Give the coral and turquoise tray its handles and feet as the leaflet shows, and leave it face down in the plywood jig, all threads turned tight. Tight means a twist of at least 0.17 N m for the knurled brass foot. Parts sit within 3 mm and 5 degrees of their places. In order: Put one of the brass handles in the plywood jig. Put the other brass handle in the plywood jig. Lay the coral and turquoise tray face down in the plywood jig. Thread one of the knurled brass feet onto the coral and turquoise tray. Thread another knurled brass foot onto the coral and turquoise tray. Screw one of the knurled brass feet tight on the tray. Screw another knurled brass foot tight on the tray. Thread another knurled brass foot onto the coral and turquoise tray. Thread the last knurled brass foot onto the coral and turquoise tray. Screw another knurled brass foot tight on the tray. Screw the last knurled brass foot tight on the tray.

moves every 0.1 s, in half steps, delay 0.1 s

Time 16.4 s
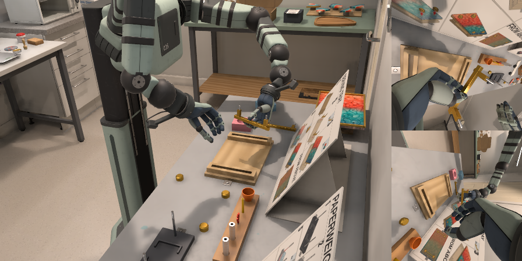C529 R504627470551583479538500593026t513520605i518558605m503559605r490559602e469524469 L533638502435495425505400502004t513472605i517454606m503456606r490457602e551588602

L454486453533472542500
R498500506 L453486454533474542500
R498500506 L454484453533474542500
R499502504 L457484456532476540500
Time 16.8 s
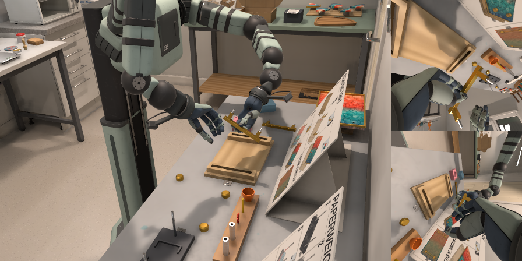C529 R504628470551583479538500593026t513520605i518558605m503559605r490559602e469525469 L523635490453497412538409483004t513472605i517454606m503456606r490458602e547593593

L471490474521484525500t499482493
hold
L499498504499500502500
hold
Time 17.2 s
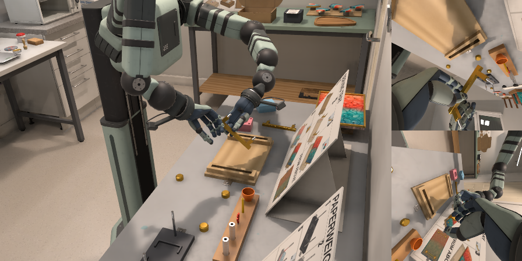C529 R504628470551583479538500593026t513520605i518558605m503559605r490559602e469525469 L519634485462502407554419476004t513472605i517454606m503456606r490458602e545594589

hold
hold
hold
R497498503
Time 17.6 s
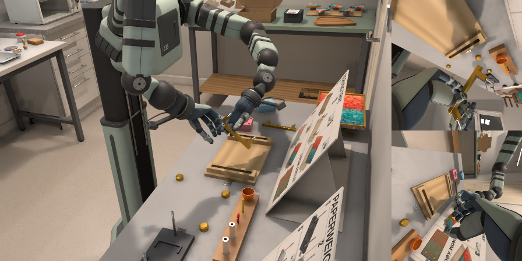C529 R504628470551583479538500593026t513520605i518558605m503559605r490559602e469525469 L519634485462501407554419477004t513472605i517454606m503456606r490458602e545594589

R496496505 Li500513495r500500501
hold
hold
Lt498482493m501507496r500502499
